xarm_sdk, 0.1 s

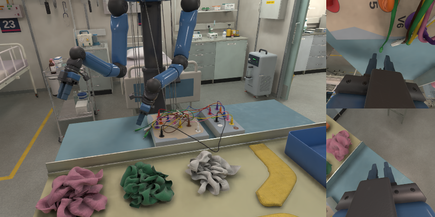R 432 -530 254, 45 -40 -80, -66 -75 0, 21. L 422 -175 64, -10 -39 -92, 97 -24 0, 24. Base. Camera 1483 -239 630, -89 17 -42, 20 98 -3
right.set_servo_cartesian([432.2, -530.3, 254.1, 179.8, -36.9, -41.6])
right.set_gripper_position(189)
left.set_servo_cartesian([421.8, -174.8, 63.8, -179.8, 23.5, 76.1])
left.set_gripper_position(216)
base.move(0.0, 0.0, 0.0)

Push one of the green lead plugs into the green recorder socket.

right.set_servo_cartesian([432.3, -530.4, 254.0, 179.8, -36.9, -41.6])
left.set_servo_cartesian([419.5, -183.8, 53.7, -179.7, 20.3, 76.2])
left.set_gripper_position(217)
base.move(-0.1, -0.1, 0.0)
